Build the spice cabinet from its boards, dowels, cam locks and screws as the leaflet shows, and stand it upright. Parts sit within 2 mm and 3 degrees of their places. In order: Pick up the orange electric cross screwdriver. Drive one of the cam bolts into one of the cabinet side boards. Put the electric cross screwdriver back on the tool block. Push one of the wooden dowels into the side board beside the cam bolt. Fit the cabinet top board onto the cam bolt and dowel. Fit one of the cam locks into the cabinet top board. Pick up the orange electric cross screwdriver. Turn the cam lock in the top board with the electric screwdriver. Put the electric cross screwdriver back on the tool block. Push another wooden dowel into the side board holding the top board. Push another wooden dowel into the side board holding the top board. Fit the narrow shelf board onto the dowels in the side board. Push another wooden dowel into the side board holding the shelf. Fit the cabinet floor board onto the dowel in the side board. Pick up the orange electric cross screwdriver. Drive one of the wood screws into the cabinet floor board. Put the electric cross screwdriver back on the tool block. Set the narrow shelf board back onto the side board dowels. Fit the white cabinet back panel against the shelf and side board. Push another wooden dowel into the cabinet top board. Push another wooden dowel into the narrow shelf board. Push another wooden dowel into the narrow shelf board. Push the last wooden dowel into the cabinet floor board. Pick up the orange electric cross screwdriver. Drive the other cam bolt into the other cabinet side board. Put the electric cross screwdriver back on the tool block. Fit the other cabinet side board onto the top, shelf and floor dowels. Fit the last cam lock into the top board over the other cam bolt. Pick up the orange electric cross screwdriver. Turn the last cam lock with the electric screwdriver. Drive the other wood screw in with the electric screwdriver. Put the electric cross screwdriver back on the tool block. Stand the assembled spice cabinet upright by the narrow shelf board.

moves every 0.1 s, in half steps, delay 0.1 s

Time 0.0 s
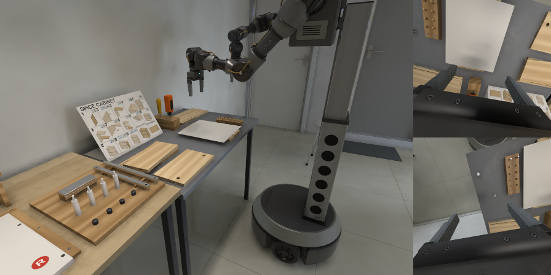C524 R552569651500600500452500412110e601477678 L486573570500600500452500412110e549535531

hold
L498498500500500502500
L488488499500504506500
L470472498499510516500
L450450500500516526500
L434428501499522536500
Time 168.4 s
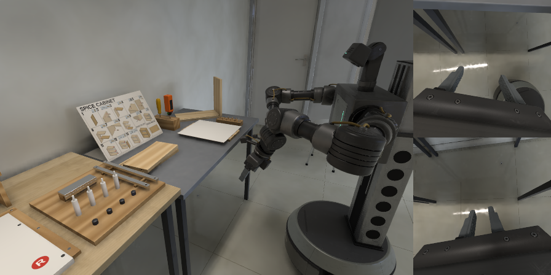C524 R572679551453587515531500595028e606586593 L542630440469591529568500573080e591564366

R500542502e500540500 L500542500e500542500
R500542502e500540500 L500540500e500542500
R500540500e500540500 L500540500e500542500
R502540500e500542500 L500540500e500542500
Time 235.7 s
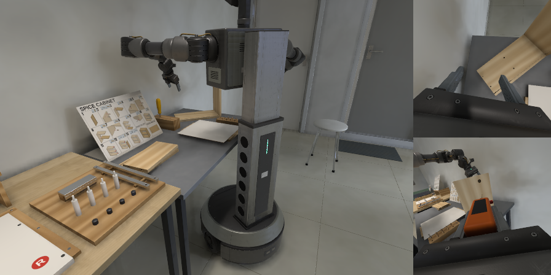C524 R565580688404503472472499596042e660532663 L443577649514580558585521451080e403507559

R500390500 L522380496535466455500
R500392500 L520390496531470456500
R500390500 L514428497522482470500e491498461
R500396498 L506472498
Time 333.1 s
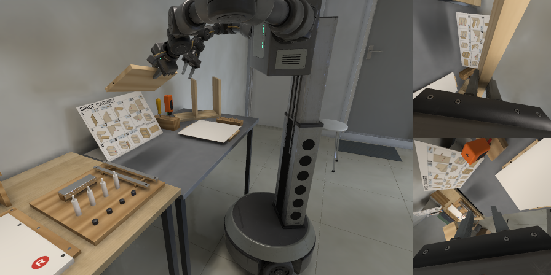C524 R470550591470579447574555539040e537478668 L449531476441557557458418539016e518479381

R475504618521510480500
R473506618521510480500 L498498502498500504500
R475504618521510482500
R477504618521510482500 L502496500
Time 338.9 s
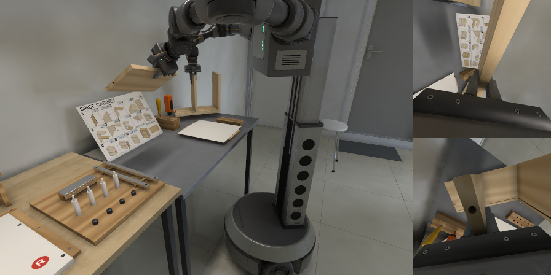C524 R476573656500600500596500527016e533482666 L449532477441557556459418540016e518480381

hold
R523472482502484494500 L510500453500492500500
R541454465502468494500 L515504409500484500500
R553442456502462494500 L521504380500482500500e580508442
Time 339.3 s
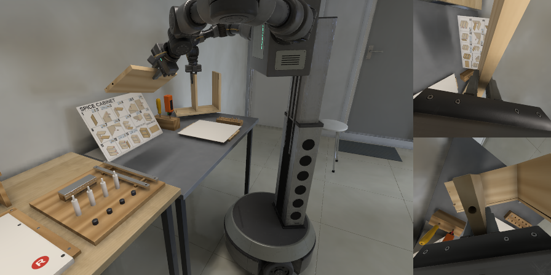C524 R478572655500600500594500534016e534482667 L449532471439558554456419539016e519480380

R553440454500464496500 L525504380500482502500
R549444456500462496500 L521504382500480502500
R545452460502462496500 L518508390500480500500
R545452462502464496500 L514506393500482500500
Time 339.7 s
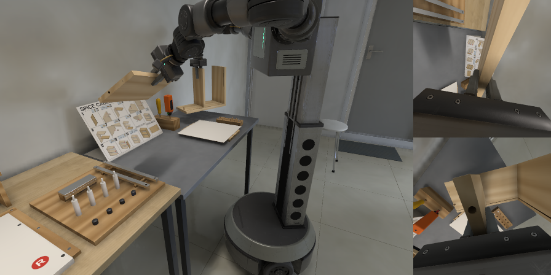C524 R488561645500600499580500559016e541479670 L454534447433559545451419532016e536483368

R545450460502464496500e521478508 L516506388500482502500
R542454451502462496500e508472501 L519504386500482502500e576512472
R536460441506462496500e492470497 L521506384500480502500e572508476
R527468434506462496500e475468490 L517504386500480502500e573510480
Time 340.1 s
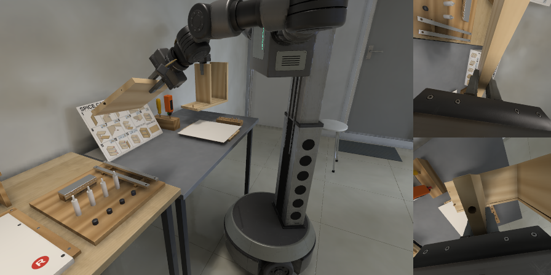C524 R497554637500600498561501579016e546476671 L456535425428559536447419526016e553487361

R519478430504462496500e465470485 L518510388500480502500e569518485
R513484429504462496500e456466479 L516506388498482504500e565514489
R511486429504462498500e452464472 L518506388500482504500e562514493
R510488427506462498500e445462466 L520504388500480504500e556516496
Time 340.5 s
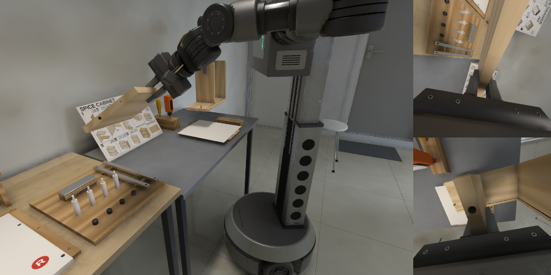C524 R500551622501600498537501593016e540471668 L459538402423559526444419519016e568489358

R510488425506462498500e437462461 L521506386500480504500
R508492425506462496500e434464455 L521510380500480502500
R507490427504464498500e434466449 L518504388500480504500e540506501
R505490427504462500500e434464447 L511500433
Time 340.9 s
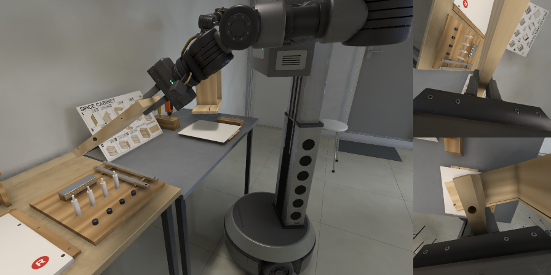C524 R502551607503600498509502600016e529466661 L463540378420558516443419510016e579493358

R507490429506462500500e431464441
R509492431506462500500e433466433
R507492429504462500500e434472427 L500494502
R505490427504462502500e438472426
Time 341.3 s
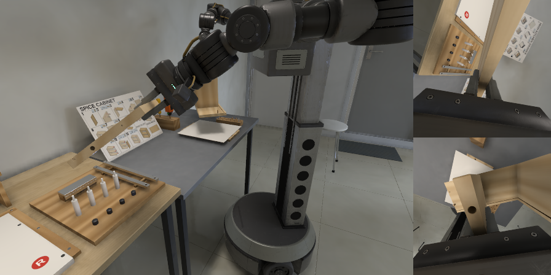C524 R503551592503600498482502598016e516461650 L464540373419558513443418509016e582493358

R508490427504462500500e442474418
R508490427504462502500e445474416
R507490429504464502500e449476414
R507490429502462504500e455478407
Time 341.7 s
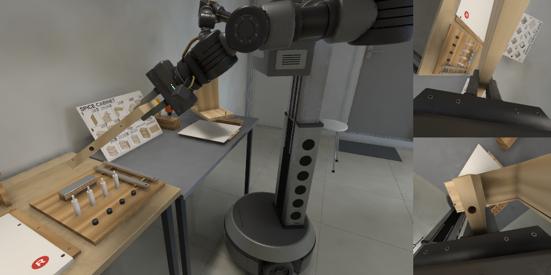C524 R504551577504600499455503589016e505458636 L463540372419558513443418509016e582492358

R507490429502462502500e459482409 L504496502498500502500
R507490429502462502500e465484408
R507490429502464504500e469482408
R507490429502464506500e475484404
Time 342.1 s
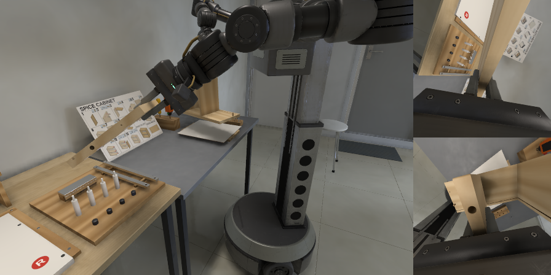C524 R505551562505600499432504573016e496456620 L464540373419558512443418509016e582492358

R505490429502464504500e479488407
R507490429502464502500e483488411
R505490429500464504500e489488411
R505492431500462506500e493488410
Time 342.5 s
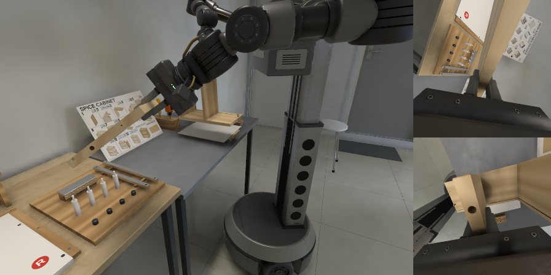C524 R506551546505600500414505551016e490455602 L464540373419558512443418509016e582492358

R507490431500462506500e495490414
R507490427498464504500e500490418
R507490427498464504500e504490419
R507490429498464504500e508492419
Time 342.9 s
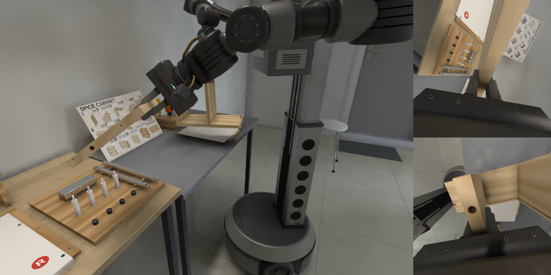C524 R507551531505600500403505525016e488455586 L464540373419558512443418509016e582492358

R507490429498464506500e510494419
R505490429498464506500e512492423
R505490429498462506500e516490423
R505488429496464504500e520490426
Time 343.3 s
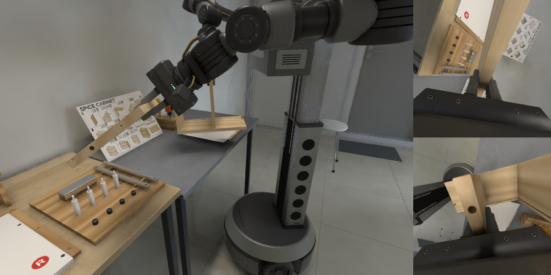C524 R508551516505600502400506497016e489455571 L464540373419558512443418509016e582492358

R505490427494464506500
R505490427496464506500
R505492429496464506500
R501496430496464504500
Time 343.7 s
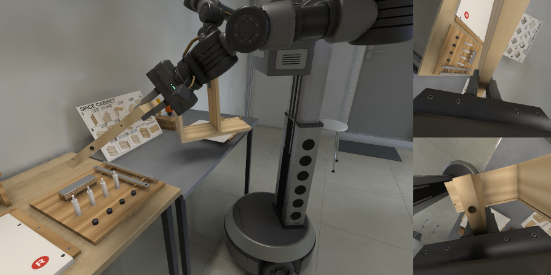C524 R509551501505600502405505469016e492455556 L464540372419558512443418509016e582492358

R493504432494464504500
R480516447494464506500
R467526464494464506500
R457534487496464504500
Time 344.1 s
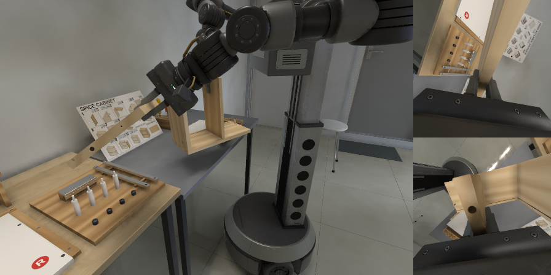C524 R506555488505600502418505443016e496457544 L464540372419558512443418509016e582492358

R452540502496466504500
R449542512496466504500
R449542512494466504500e486532507
R449540510494464504500e481542513
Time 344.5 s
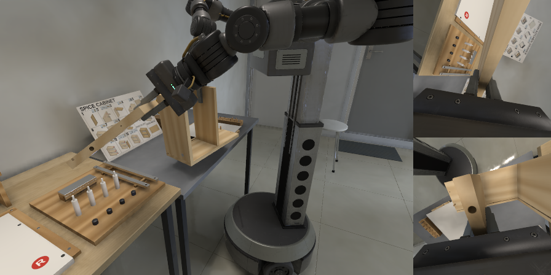C524 R496565488505600503436505423016e496463540 L463540372419558512443418509016e582492358

R455540509494468504500e479548516
R470534506494480502500e481546515
R490528505
R502512502
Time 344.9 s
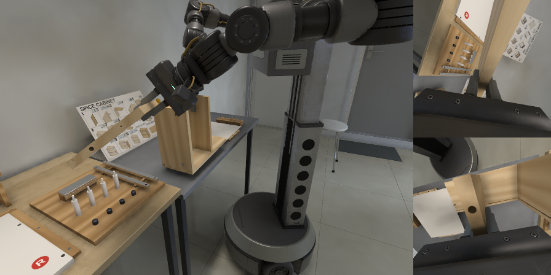C524 R488574489503600503453504412016e492473541 L463540372419558512443418509016e582492358

hold
hold
R502488500492500505500
R500490500492500507500
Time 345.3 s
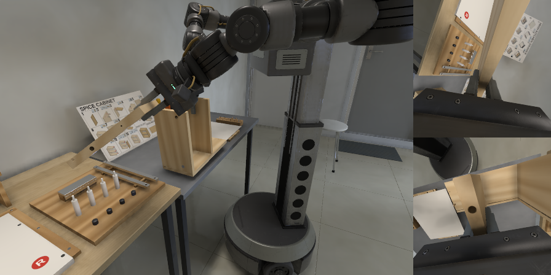C524 R488577489504600503452504412016e492476541 L464540372419558512443418509016e582492358

R500490500492500507500
hold
L504494502
R502490500494500502500
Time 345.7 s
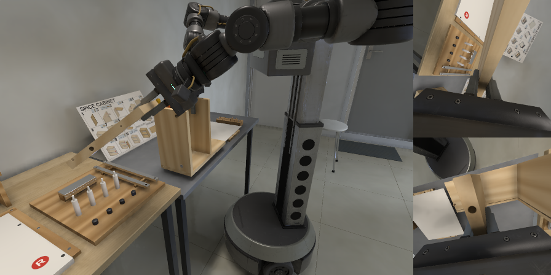C524 R488577489501600501452502412016e492475542 L463540372419558512443418509016e582492358

hold
R502490500492500505500
L504492504
hold
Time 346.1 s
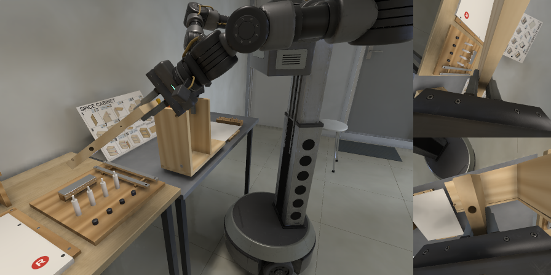C524 R488577489500600500452500412016e491475543 L463540372419558513443418509016e582492358

L504492504
hold
R500490500
R500492500
R502506502494500504500
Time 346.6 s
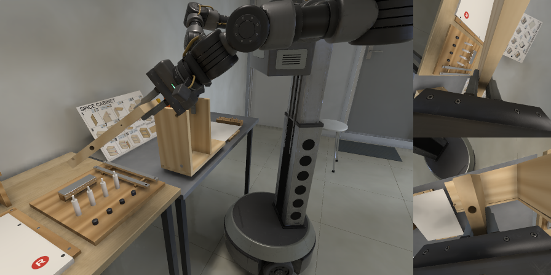C524 R488577489501600500452500412016e491475543 L464540372419558512443418509016e582492358

R502520502
R504522502494498504500
R504524500500498500524e500528494
R502514498e500520496
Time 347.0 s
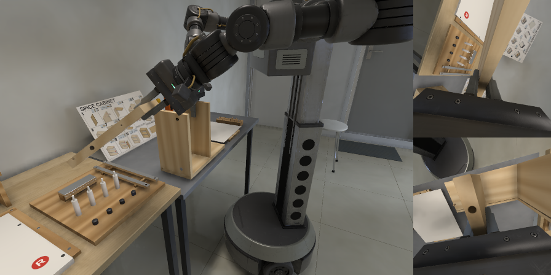C524 R488582490499600500453500412016e491479542 L464540373419558512443418509016e582492358

R502502500e496506506
Re496504506
hold
hold
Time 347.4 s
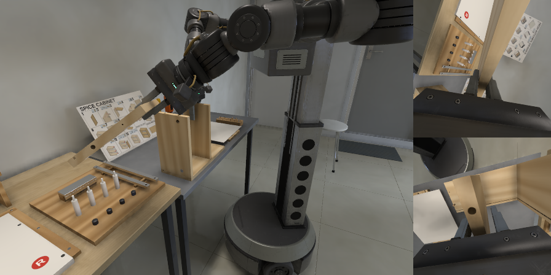C524 R488583489499600500453499412039e491481542 L464540373419558512443418509016e582492358

R502494502
R502466502
R502436502
R502418502
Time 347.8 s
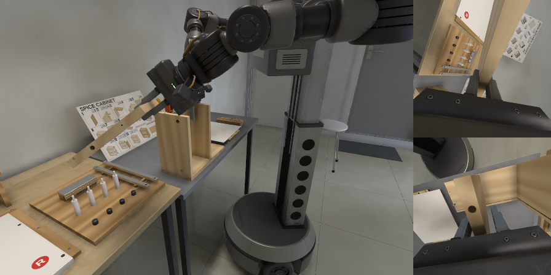C524 R488581489499600500453499412040e491480543 L464540373419558512443418509016e582492358

R500416502
R502418502
R501422508500504500500
R489440539496526502500
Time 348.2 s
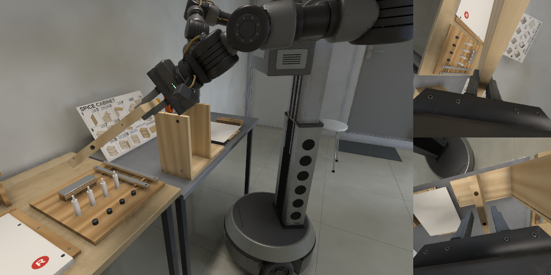C524 R488564489499600500453499412040e492467545 L464540373419558512443418509016e582492358

R476462576490548507500
R467476597486560507500
R468476601486564505500
R469476599486564505500
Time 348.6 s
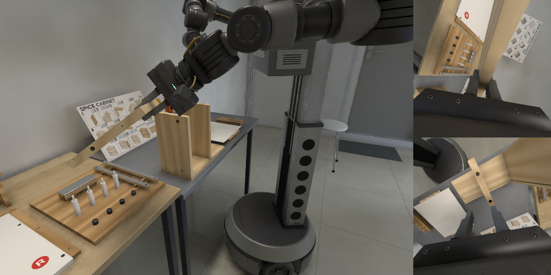C524 R484555501494600495430492429040e488462562 L464540372419558513443418509016e582492358

R471474594484564505500
R471474592482562503500
R469474593482562501500
R467476599480562500500e519496623
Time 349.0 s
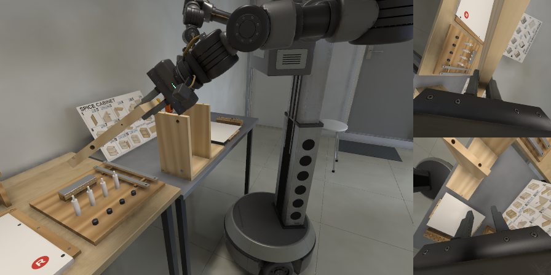C524 R478549521487598487406484469040e486461588 L464540372419558513443418509016e582492358

R469476599480562500500
R469474597478562498500
R471474594478560496500
R471474594476560496500
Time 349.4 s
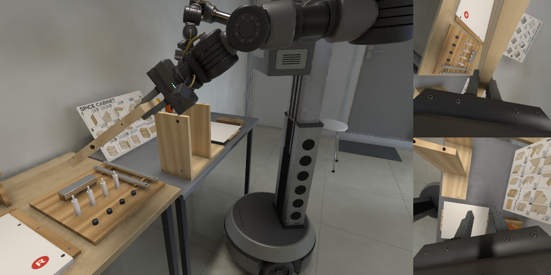C524 R471544541480596480403483515040e491461613 L464540373419558512443418509016e582492358

R469476595476560496500
R469476597473558494500
R473476590473554492500
R482484560484536495500
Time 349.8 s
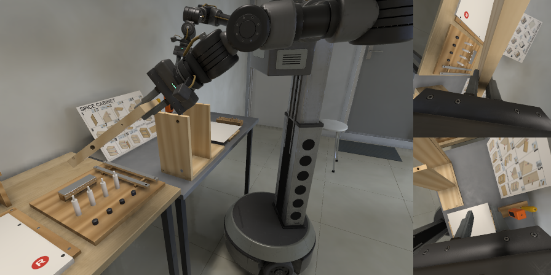C524 R465539561473592473418493557040e502465637 L464540373419558513443418509016e582492358

hold
R498500500500500500500
R500500496
hold
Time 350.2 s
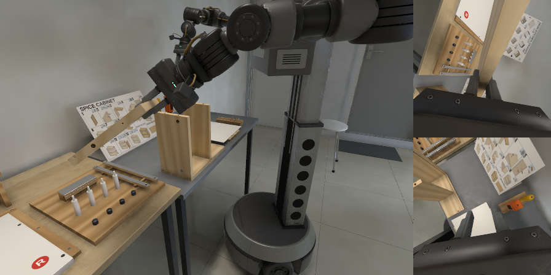C524 R462537568471591470428500569040e508467644 L464539373419558512443418509016e582492358

B499500500
B492500500
B478500500
B462500500
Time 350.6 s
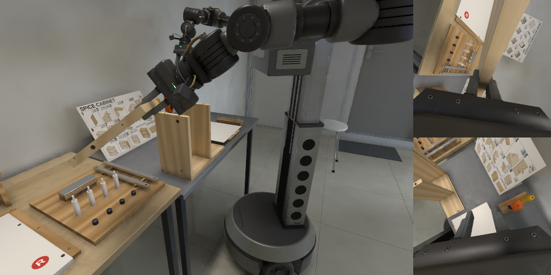C524 R463538568471591470428500569040e509467644 L464540373419558512443418509016e583492358

R514492499 B450500501
B445500501
B444500500
B448500500
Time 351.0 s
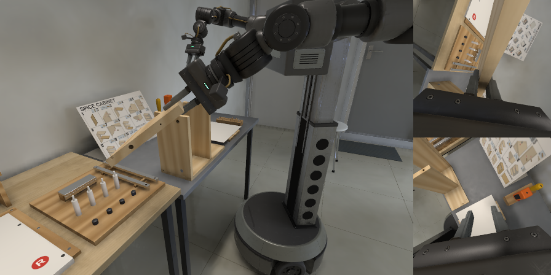C524 R483537568471591470427500569040e528467645 L484540373419558512443418509016e602492358

B457500500
B472500500
L494500500 B488500500
hold
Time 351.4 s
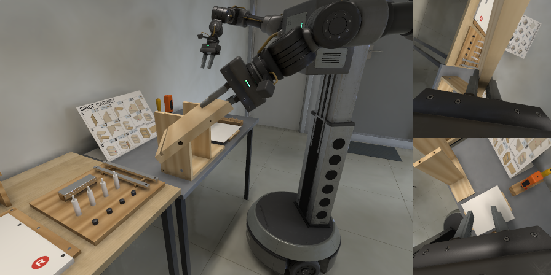C524 R502537569471591470428499569040e546467645 L503539374419557512443418509016e620492358

hold
hold
hold
hold
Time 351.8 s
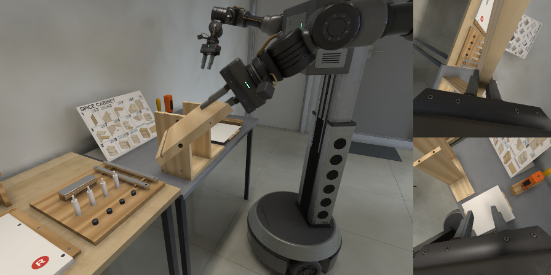C524 R500538569472591470427500569040e547467645 L502540374419558513443418509016e621492358

hold
hold
hold
hold
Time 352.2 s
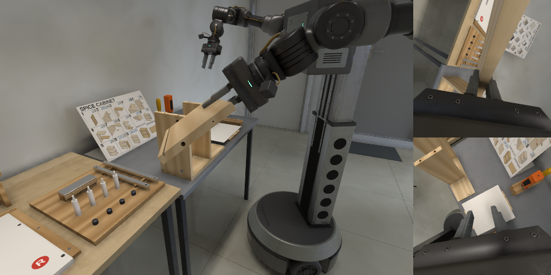C524 R501537569471591470427500569040e547467645 L503540374419557512443418509016e621492358

hold
L478474524506498506500
L451454548515494509500
L434442561519494511500
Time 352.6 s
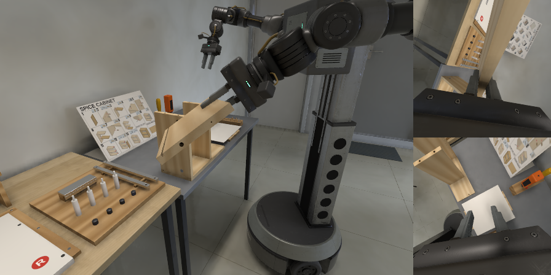C524 R501537569471591470427500569040e547467645 L501538375419557513444418507016e619492358

L433444563521494510500
L437444563521496510500
L447448568521496510500
L466460577519496511500
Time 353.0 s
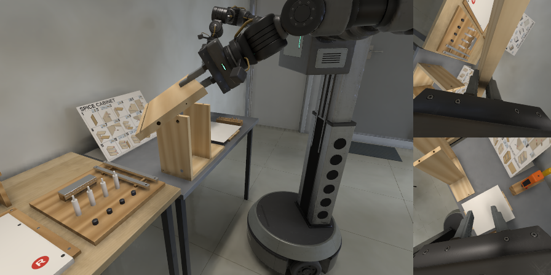C524 R501537569471591470428500569040e547467645 L489529386415551516448415494016e607489359

L483472590519496511500
L495482599521496510500
L504490604523496508500
L508494602523498508500e465496509
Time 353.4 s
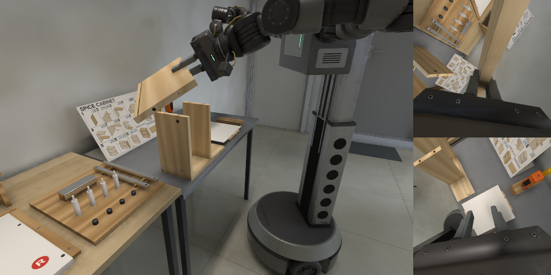C524 R501537569471591470427500569040e547467645 L482522405411541520455414478016e599488360

L510494602521500508500
L510492600521500508500
L512494601521498508500
L510494600523500508500
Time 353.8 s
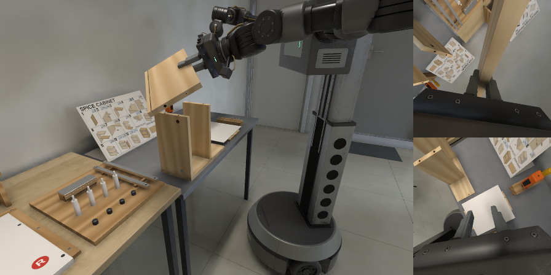C524 R501537569471591470427500569040e547467645 L484521426409533525459416463016e591487362

L510496602523500506500
L510494600521500506500
L512492599521500508500
L512494599523502508500e427536540
